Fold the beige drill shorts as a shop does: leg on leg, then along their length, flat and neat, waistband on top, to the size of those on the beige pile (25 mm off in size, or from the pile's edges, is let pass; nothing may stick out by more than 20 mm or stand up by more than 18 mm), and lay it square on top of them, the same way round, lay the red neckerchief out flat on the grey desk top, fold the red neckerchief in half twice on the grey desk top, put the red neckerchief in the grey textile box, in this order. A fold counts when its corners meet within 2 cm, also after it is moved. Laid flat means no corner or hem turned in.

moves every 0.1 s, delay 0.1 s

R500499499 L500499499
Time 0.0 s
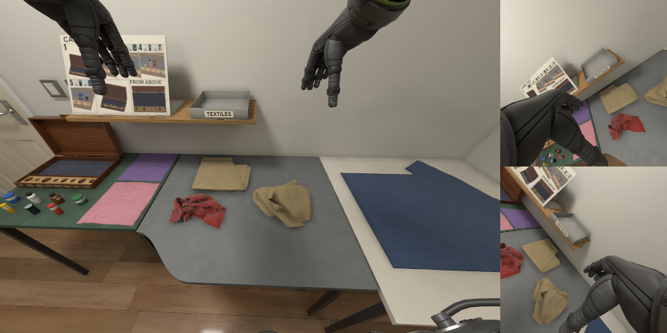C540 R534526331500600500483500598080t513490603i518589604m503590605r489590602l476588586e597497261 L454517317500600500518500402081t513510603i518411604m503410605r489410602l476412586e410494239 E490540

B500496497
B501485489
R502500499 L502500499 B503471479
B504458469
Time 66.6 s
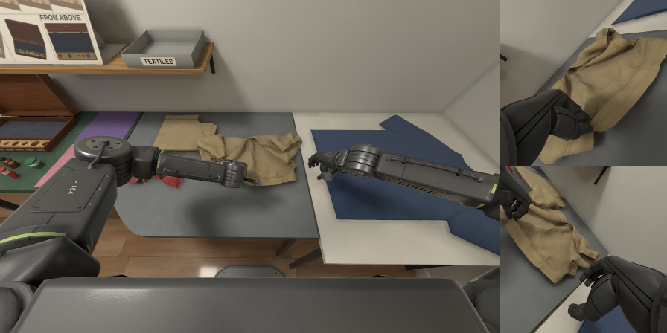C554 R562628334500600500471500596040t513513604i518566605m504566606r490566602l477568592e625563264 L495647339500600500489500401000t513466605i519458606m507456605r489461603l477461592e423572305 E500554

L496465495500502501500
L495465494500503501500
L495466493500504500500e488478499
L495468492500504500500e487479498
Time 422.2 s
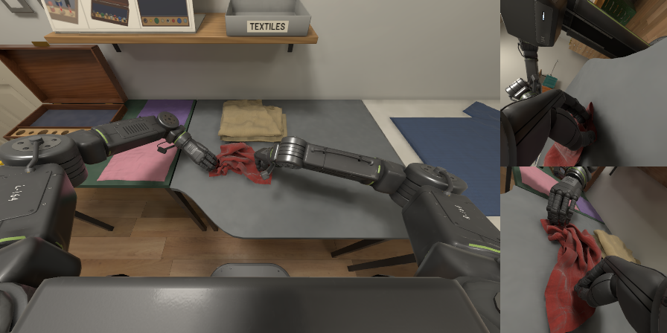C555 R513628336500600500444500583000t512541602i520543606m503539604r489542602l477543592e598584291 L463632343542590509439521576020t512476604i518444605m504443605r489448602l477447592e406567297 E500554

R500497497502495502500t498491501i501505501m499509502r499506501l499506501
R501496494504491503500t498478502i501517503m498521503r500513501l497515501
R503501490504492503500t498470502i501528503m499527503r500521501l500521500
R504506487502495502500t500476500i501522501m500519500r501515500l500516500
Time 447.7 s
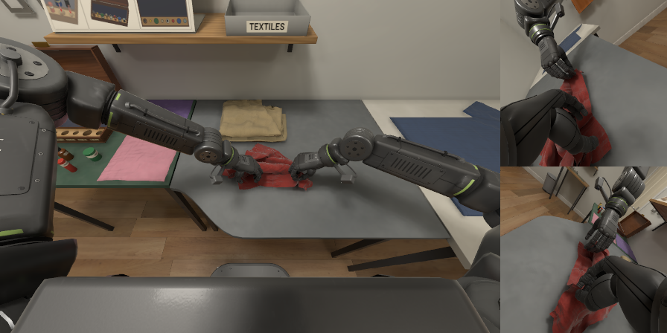C555 R543621321500600500403500523000t513536602i518547604m504547604r489544602l477546592e621569270 L501625322500600500401500483035t513484604i518436605m504436605r489436602l477434592e422534305 E500554

L499516503t500502500m500501500e492529502
L499511502501498500500e495521501
Le497511500
Re500498502
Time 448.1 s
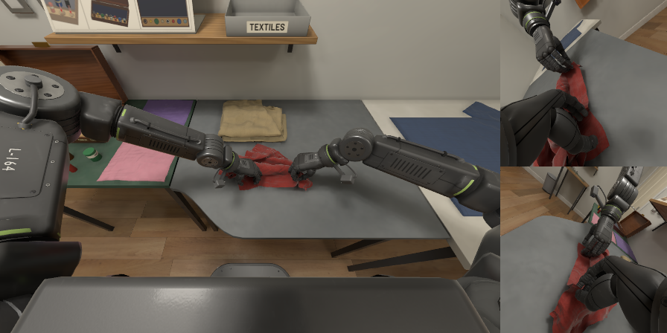C555 R543621321500600500403500523000t513536602i518547604m504547604r489544602l477546592e622569270 L501630323500600500402500480034t513484604i518437605m504437605r489436602l477434592e419543306 E500554

hold
hold
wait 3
L499502499
L499504499e498509500
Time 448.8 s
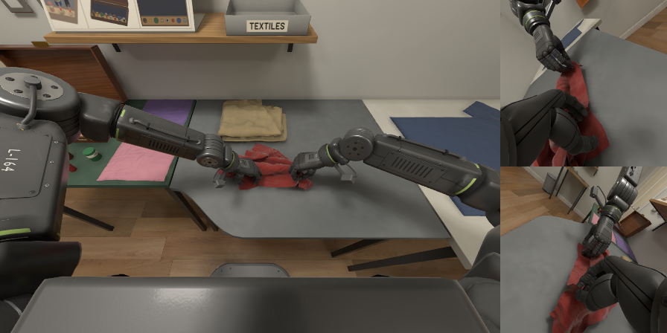C555 R543621321500600500403500523000t513536602i518547604m504547604r489544602l477546592e622568270 L501629323500600500402500480035t513484604i518437605m504437605r489436602l477434592e419543306 E500554

L500505499e497513500
L500505499e497513500
L500505498e498510500
L499505499
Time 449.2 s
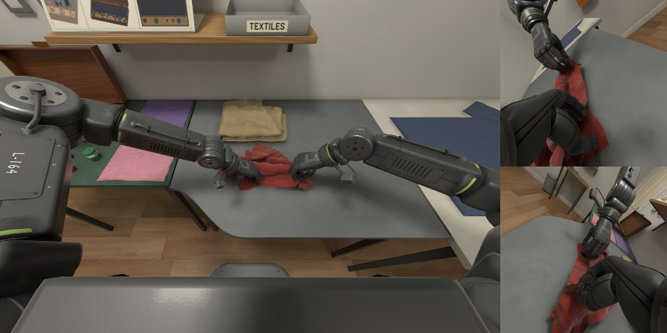C555 R543621321500600500403500523000t513536602i518547604m504547604r489544602l477546592e622568270 L501631323500600500402500480035t513484604i518437605m504437605r489436602l477434592e418547305 E500554

L499505499
L499505499
L500505499
L499506499
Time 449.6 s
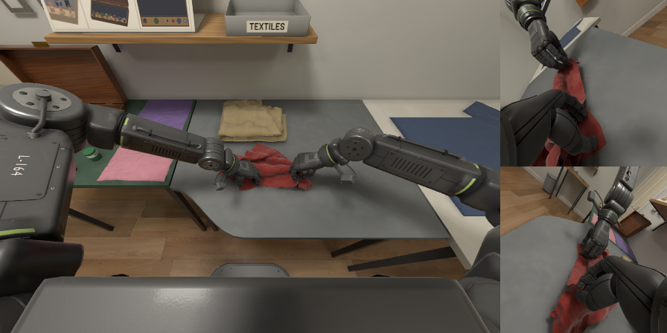C555 R543621321500600500403500523000t513536602i518547604m504547604r489544602l477546592e622568270 L501633323500600500402500480035t513484604i518437605m504437605r489436602l477434592e417549305 E500554

L499499499t500500501
Li500499501
hold
hold
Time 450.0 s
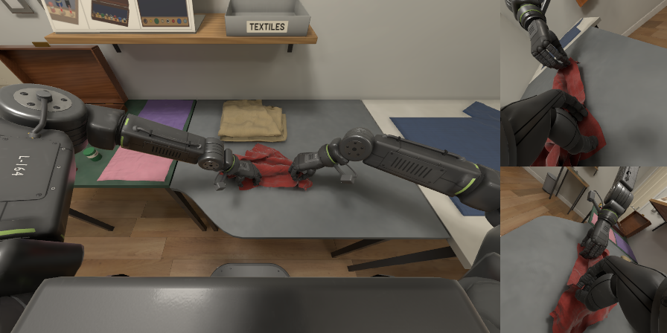C555 R543621322500600500403500523000t513536602i518547604m504547604r489544602l477546592e622568270 L501633323500600500402500480035t512484605i518437605m504437605r489436602l477434592e417549306 E500554

hold
hold
L500501499t500495500i500506500m500504501r500505500l500504500
Lt500494500
L499502499t500494499i500507499m500505500r500506500l500505500
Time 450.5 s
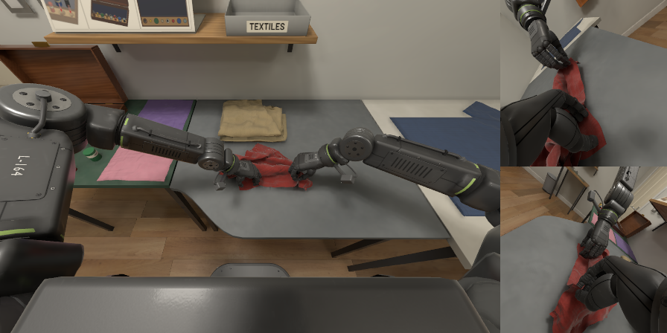C555 R543621322500600500403500523000t513536602i518547604m504547604r489544602l477546592e622568270 L501633323500600500402500480031t513482605i517439606m504439605r489439602l477437592e417549306 E500554

L499502499t500494500i500507500m500506500r500506500l500505500
Li500506500m500506500r500506500l500505500
Lt500495500i500505500m500505500r500506500l500505500
Lt500494500i500506500m500506500r500506500l500505500
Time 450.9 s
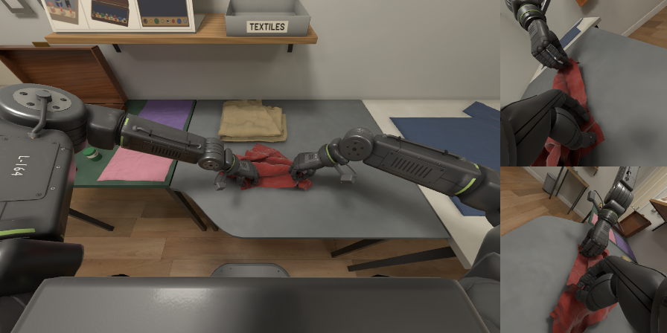C555 R543621322500600500403500523000t513536602i518547604m504547604r489544602l477546592e622568270 L501633323500600500402500480019t512478605i517447606m504446606r489446602l477443592e417549306 E500554

Lt500493500i500506500m500506500r500506500l500505500
Lt500498499i500506499m500506499r500506500l500505500
Li500507500m500506500r500506500l500506500
Li500506500m500505500r500506500l500506500
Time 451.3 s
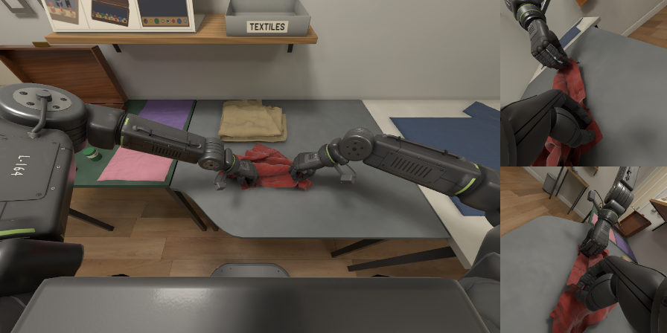C555 R543621322500600500403500523000t513536602i518547604m504547604r489544602l477546592e622568270 L501633323499600500402500480009t512475605i517454605m504453605r489454603l477449592e417549306 E500554

Li500505499m500505500r500506499l500506500
Li500505498m500505500r500505499l500506500
Lm500505500l500506500
Lt501495500i500501500m500500499
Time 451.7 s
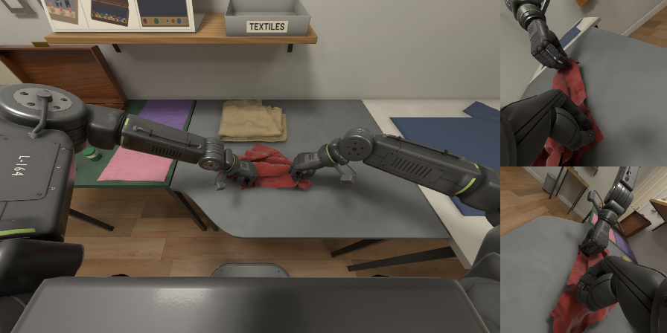C555 R543621322500600500403500523000t513536602i518547604m504547604r489544602l477546592e622568270 L501633323500600500402500480003t512476604i517463604m504460605r489461602l476456592e417549306 E500554

L499502499t501489498i500503499m500500499l501503499
Lt501486497i499504498m500501499
Li499506498
hold
hold
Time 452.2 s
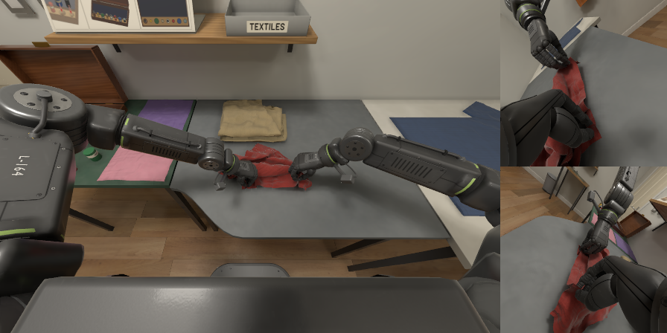C555 R543621322500600500403500523000t513536602i518547604m504547604r489544602l477546592e622568270 L501633323500600500402500480000t512473604i517460605m504461605r489462602l477460591e417549306 E500554

Lm500502499
Lt502489497
hold
hold
Lt502487496i499508497m500502499
Lt503480493i498511495m500504498
Lt503479492i498512494
Lt503479492m501504498
Lm501505498
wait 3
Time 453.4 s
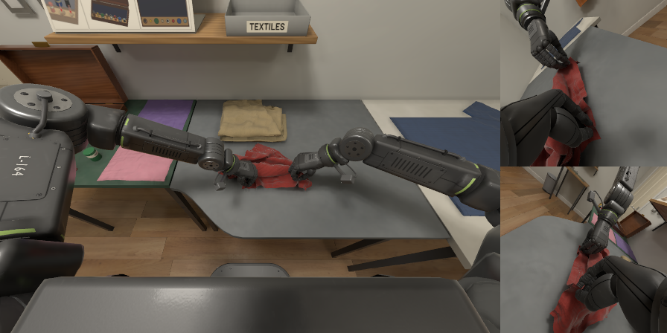C555 R543621322500600500403500523000t513536602i518547604m504547604r489544602l477546592e622568270 L501633323500600500402500480000t511471604i517460605m503461605r489462602l477460591e417549306 E500554

L499500499
L499499499
L500498499
L500497498
L500496498
L499494499
L499493499
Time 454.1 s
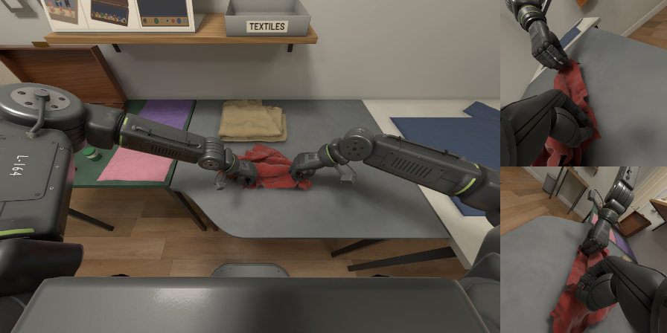C555 R543621321500600500403500523000t513536602i518547604m504547604r489544602l477546592e622568270 L501632323500600500402500480000t511471604i517460605m503461605r489462602l477460591e417549305 E500554

L500491499
L500490498
L500487499
L500485499
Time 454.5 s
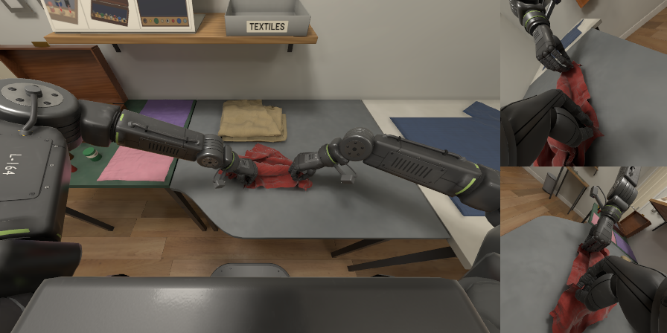C555 R543621321500600500403500523000t513536602i518547604m504547604r489544602l477546592e622568270 L501629323500600500402500480000t511471604i517460605m503461605r489462602l477460591e416546305 E500554

L500489499
L500494498
hold
hold
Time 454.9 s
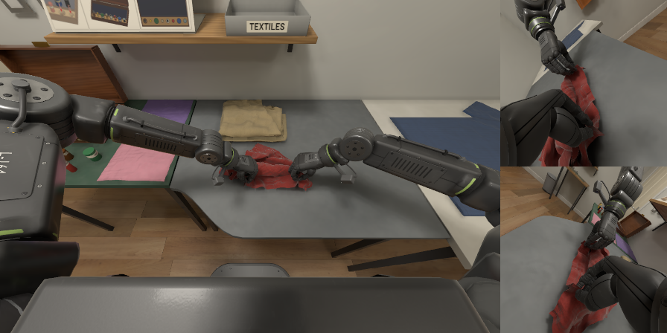C555 R543621321500600500403500523000t513536602i518547604m504547604r489544602l477546592e622568270 L501626323500600500402500480000t511471604i517460605m503461605r489462602l477460591e416544304 E500554

hold
R500492498500498500500 L493490498500501500500
R501485498500497500500 L488480496500503500500
R501479497500496500500 L483473495500504500500
R501478497500496500500 L483471495500504499500e481486486
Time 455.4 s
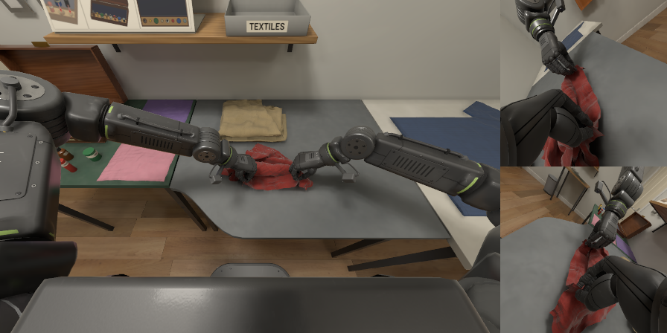C555 R543619321500600500402500521000t513536602i518547604m504547604r489544602l477546592e622567270 L499623323500600500402500481000t511471604i517460605m503461605r489462602l477460591e414542303 E500554

R501478497500496500500 L482472495499503500500
R501478498500495500500 L483472495499503500500
R501479497500495500500 L482472495500504500500
R501479498500496499500 L484473495500504500500
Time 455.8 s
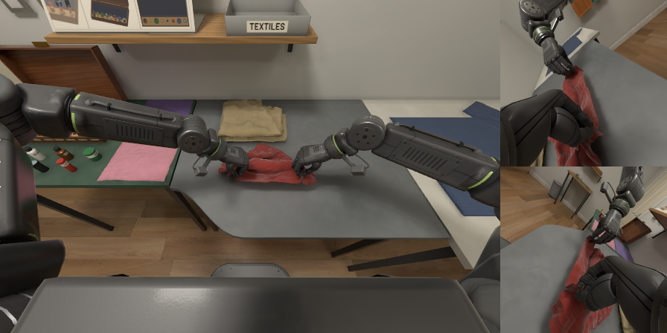C555 R544611321500600500401500516000t513536602i518547604m504547604r489544602l477546592e622565270 L493613321500600500401500485000t511471604i517460605m503461605r489462602l477460591e406538298 E500554

R500485498500497499500 L488481497
L494490498
R500498499
hold
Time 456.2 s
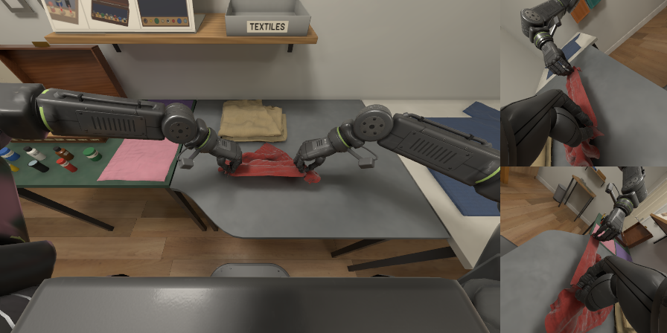C555 R544606320500600500401500512000t513536602i518547604m504547604r489544602l477546592e622563271 L489606321500600500401500489000t511471604i517460605m503461605r489462602l477460591e401537293 E500554

hold
hold
R499493502500499500500 L500494501500501500500
R499488504500498501500 L501488504500502500500
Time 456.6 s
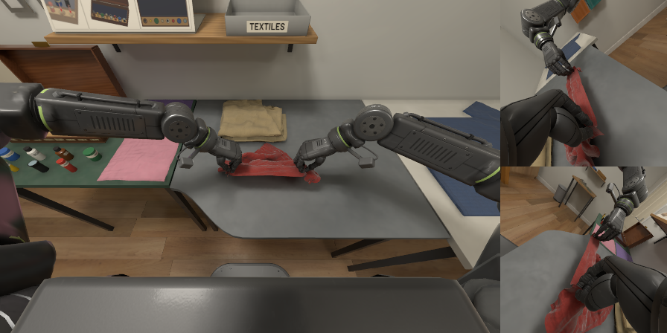C555 R544606320500600500401501512000t513536602i518547604m504547604r489544602l477546592e622563271 L489606320500600500401500489000t511471604i517460605m503461605r489462602l477460591e401537293 E500554

R498483506500497501500 L502483506500503500500
R499484505500496500500 L502483505500504500500
R499488504 L501488503
hold
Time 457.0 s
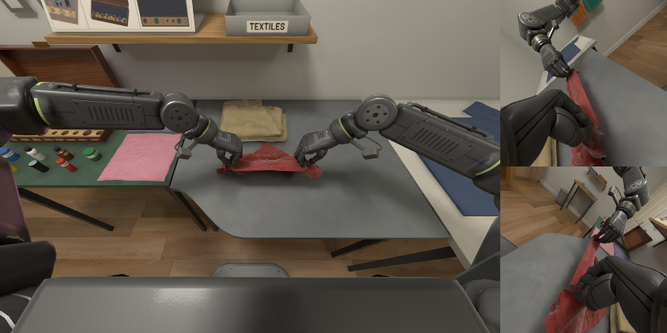C555 R544600322500600500400500508000t513536602i518547604m504547604r489544602l477546592e621562273 L490600323500600500400500493000t511471604i517460605m503461605r489462602l477460591e401536293 E500554

hold
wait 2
R499499499 L500499499
R499497499 L500497499e500496500
R499493499e500492500 L500493499e501491500
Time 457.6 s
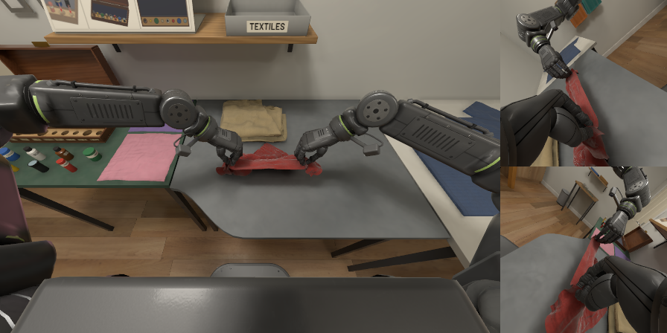C555 R544599323500600500400500507000t513536602i518547604m504547604r489544602l477546592e621562273 L490599323500600500400500493000t511471604i517460605m503461605r489462602l477460591e401536293 E500554

R500487499e500486500 L500488499e501486500
R500482499e500481500 L500482499e501482501
R500477499e500477500 L500477499e500478501
R500472499e500474500 L499472499e500474500
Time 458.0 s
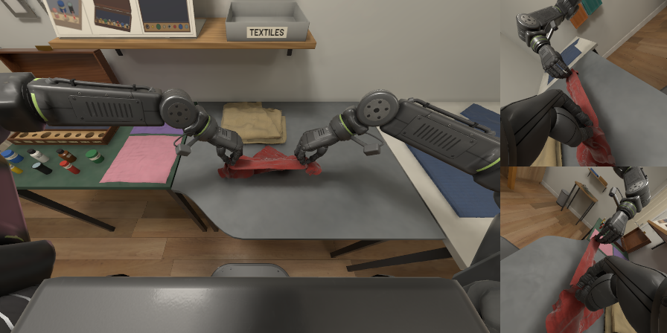C555 R544599323500600500400500508000t513536602i518547604m504547604r489544602l477546592e621563273 L490599323500600500400500493000t511471604i517460605m503461605r489462602l477460591e402536293 E500554

R500468499e500473501 L499469499e500473499
R499471499e500476501 L499472499e500475499
R499474499e500478501 L500474499e500478500
R499477499e500479500 L500477499e500479501
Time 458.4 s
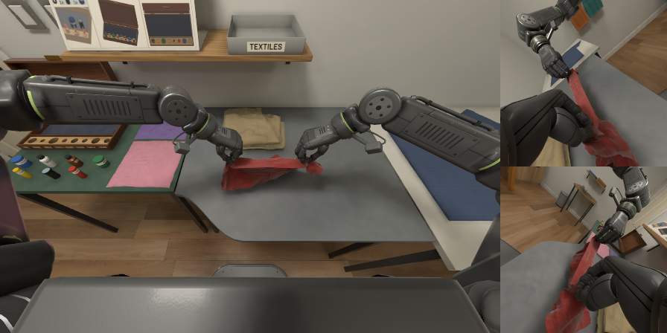C555 R544598323500600500400500508000t513536602i518547604m504547604r489544602l477546592e621562274 L490598323500600500400500493000t511471604i517460605m503461605r489462602l477460591e402535293 E500554

R500475499e500476500 L500475499e500477501
R500474499e500474500 L500473499e500475500
R500476499e500476500 L499475498e500476500
R500475499e500477500 L499476498e500476500
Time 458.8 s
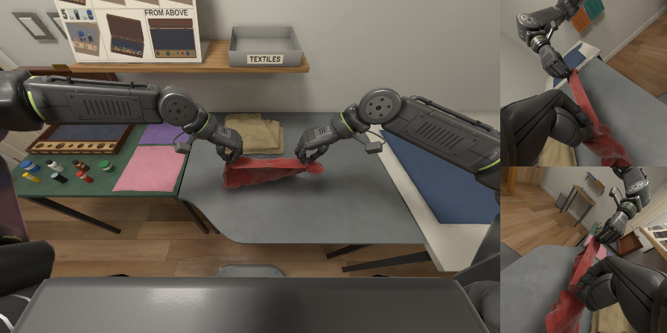C555 R544598323500600500400500508000t513536602i518547604m504547604r489544602l477546592e621561273 L490597323500600500400500493000t511471604i517460605m503461605r489462602l477460591e401534293 E500554

R500476499e500477500 L499476499e500477501
R499474499e500475500 L500474499e501475501
R499473499e500474501 L500473499e501475501
R499473499e500475501 L500474499e501475501
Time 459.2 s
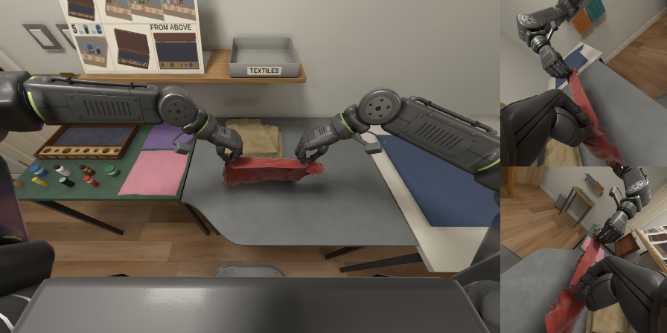C555 R544598323500600500400500508000t513536602i518547604m504547604r489544602l477546592e621563273 L490598323500600500400500493000t511471604i517460605m503461605r489462602l477460591e401536293 E500554

R500475499e500475500 L500475499e500476501
R500473499e500474500 L500473499e500475501
R500473499e500473500 L499473499e500474500
R499474498e500475500 L499474499e500475500
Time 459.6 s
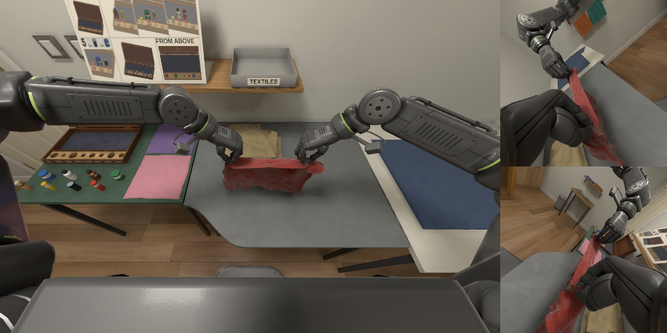C555 R544598323500600500400500508000t513536602i518547604m504547604r489544602l477546592e621563273 L490598323500600500400500493000t511471604i517460605m503461605r489462602l477460591e401536293 E500554

R499475498e500476500 L499476499e500476500
R499476499e500477500 L500476499e501477501
R500475499e500476501 L500475499e501476501
R500476499e500477500 L500476498e500477501
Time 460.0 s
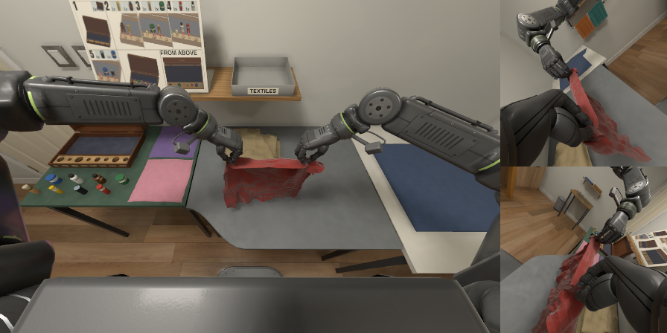C555 R544598323500600500400500508000t513536602i518547604m504547604r489544602l477546592e621562273 L490598323500600500400500493000t511471604i517460605m503461605r489462602l477460591e401536293 E500554

R500474499e500475500 L499475498e500475500
R499474499e499475501 L499475498e500475500
R499475499e499476501 L499475499e501476501
R499478499e500476500 L500478499e501477502
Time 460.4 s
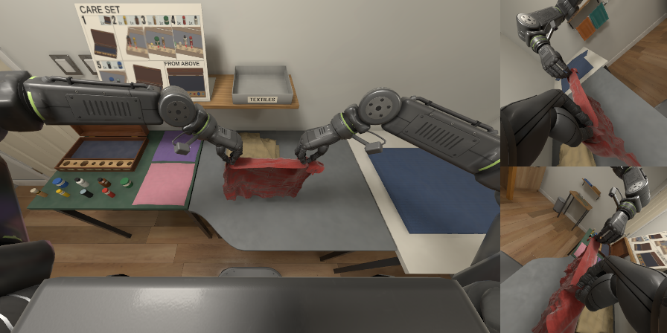C555 R544598323500600500400500508000t513536602i518547604m504547604r489544602l477546592e621562273 L490598323500600500400500493000t511471604i517460605m503461605r489462602l477460591e401536293 E500554

R500483499e500479500 L500482499e501480502
R500488499e500486500 L500488499e500486501
Le501493501
hold
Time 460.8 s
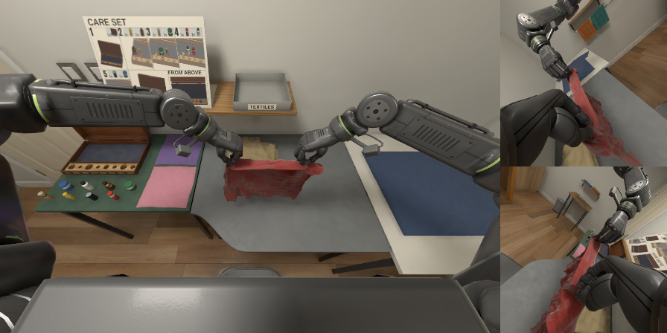C555 R544600323500600500400500508000t513536602i518547604m504547604r489544602l477546592e621562273 L490600323500600500400500493000t511471604i517460605m503461605r489462602l477460591e402535293 E500554

hold
hold
hold
hold
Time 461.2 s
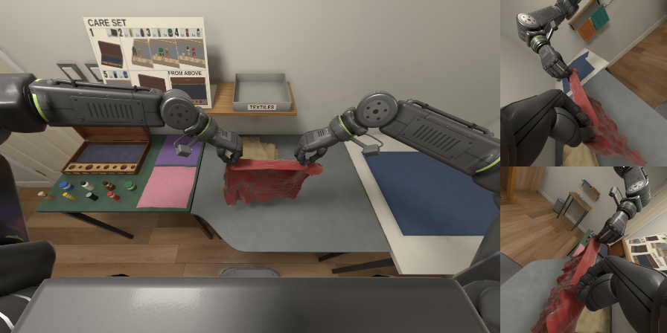C555 R544600323500600500400500508000t513536602i518547604m504547604r489544602l477546592e621562273 L490600323500600500400500493000t511471604i517460605m503461605r489462602l477460591e402535293 E500554

hold
hold
hold
hold
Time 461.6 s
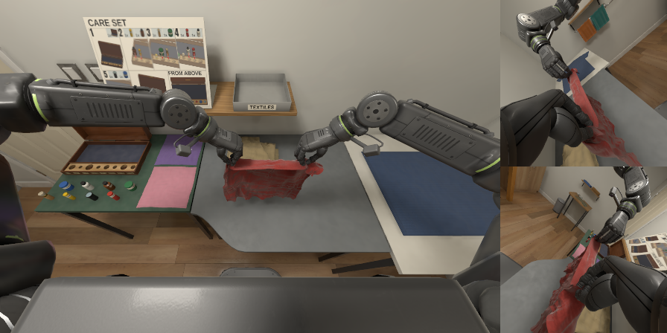C555 R544600323500600500400500508000t513536602i518547604m504547604r489544602l477546592e621562273 L490600323500600500400500493000t511471604i517460605m503461605r489462602l477460591e402535293 E500554

hold
hold
hold
hold
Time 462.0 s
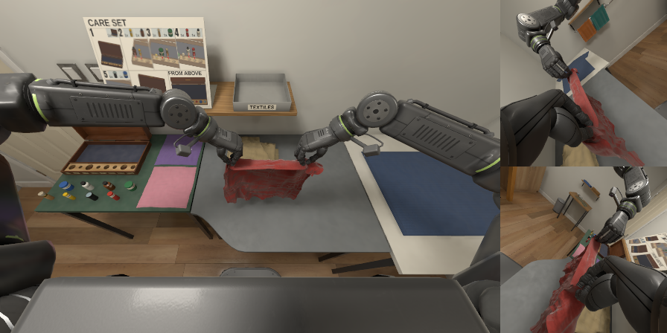C555 R544600323500600500400500508000t513536602i518547604m504547604r489544602l477546592e621562273 L490600323500600500400500493000t511471604i517460605m503461605r489462602l477460591e402535293 E500554

hold
hold
hold
hold
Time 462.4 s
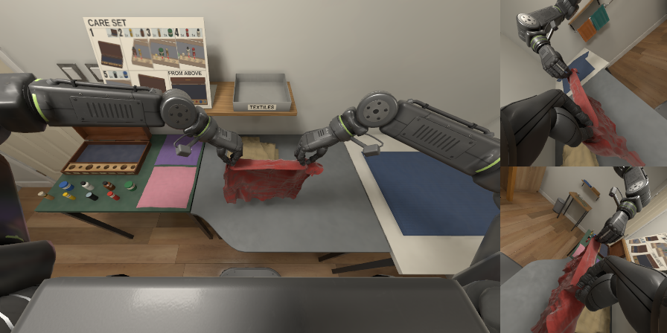C555 R544600323500600500400500508000t513536602i518547604m504547604r489544602l477546592e621562273 L490600323500600500400500493000t511471604i517460605m503461605r489462602l477460591e402535293 E500554

hold
hold
hold
hold
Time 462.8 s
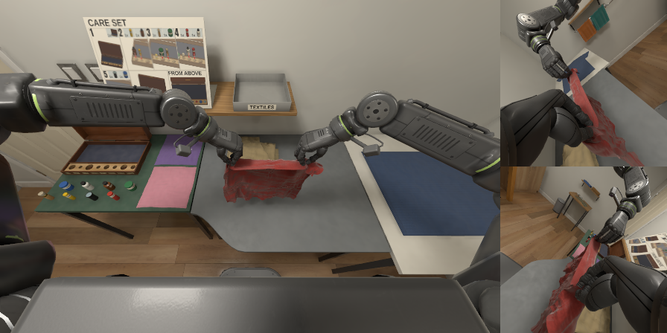C555 R544600323500600500400500508000t513536602i518547604m504547604r489544602l477546592e621562273 L490600323500600500400500493000t511471604i517460605m503461605r489462602l477460591e402535293 E500554

hold
B500498500
B499492500
B498484500
B498475500
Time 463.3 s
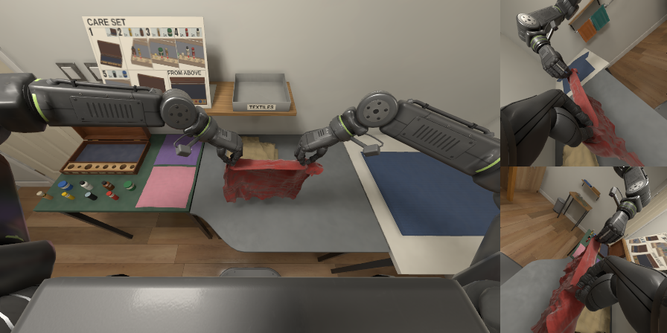C555 R544600323500600500400501508000t513536602i518547604m504547604r489544602l477546592e622562273 L490600323500600500400500493000t511471604i517460605m503461605r489462602l477460591e402535293 E500554

B497466500
B497458501
B496452501
B495447500
